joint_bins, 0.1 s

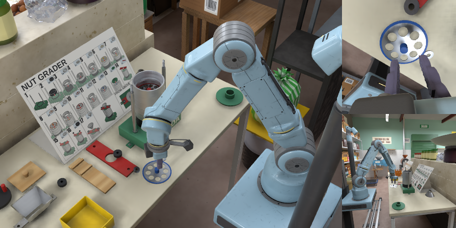R joints -33 26 1 125 -9 33 -28, 393 223 54, 0 0 -100, 81 -58 0, 32. Torso joints 503. Base. Camera -159 844 1091, 45 -55 -70, -78 -63 0

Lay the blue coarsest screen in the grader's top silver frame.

128 129 128 128 128 127 128 113 128 128 128 128
